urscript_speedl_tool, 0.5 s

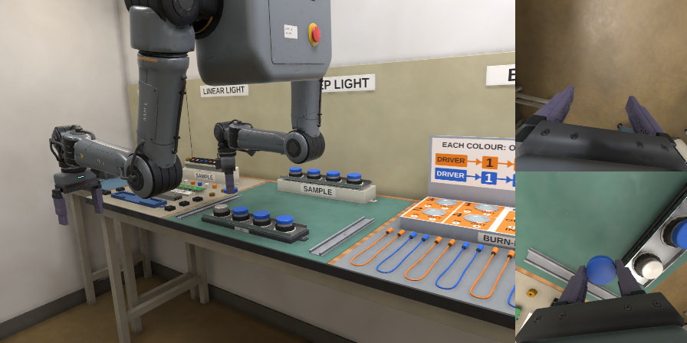R -122 366 1428, 0 100 0, 8 0 -100, 51. L -501 318 1053, 0 100 0, -58 0 -81, 94. Base. Camera 450, -1 21 98, 100 6 0

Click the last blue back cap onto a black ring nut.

speedl(in_tool([-0.063, 0.185, 0.001, 0.00, 0.00, 0.00]), a=5) # right
rq_move(150) # right
speedl(in_tool([0.000, 0.000, 0.000, 0.00, 0.00, 0.00]), a=5) # left
rq_move(0) # left
set_base([0.000, 0.000, 0.000])
